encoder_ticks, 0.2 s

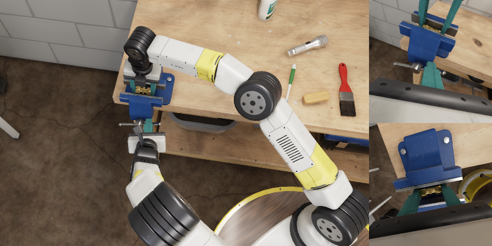R joints -6 60 29 47 148 -79 73, 766 38 113, 5 5 -100, -70 -71 -7, 51. L joints 14 28 9 126 127 27 13, 665 87 85, 67 -45 -59, -56 -83 -1, 0. Camera 165 307 1261, 33 -24 -91, -59 -81 0
1976,2728,2376,2578,3727,1154,2881,51,2207,2371,2155,3478,3492,2353,2194,0

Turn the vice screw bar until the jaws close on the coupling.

1976,2729,2376,2577,3727,1153,2881,41,2169,2429,2115,3494,3564,2409,2111,0
